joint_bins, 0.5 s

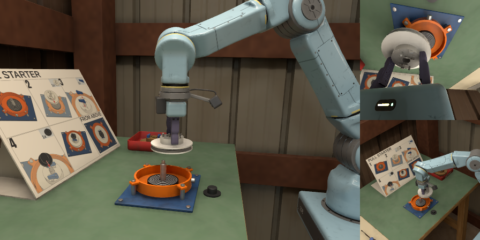R joints -9 27 18 89 -31 78 -13, 549 188 120, -1 -1 -100, -35 94 0, 55. Torso joints 378. Base. Camera 445 793 275, 15 -97 -18, -99 -15 3

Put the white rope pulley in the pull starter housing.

117 140 133 115 121 130 119 161 128 128 128 128
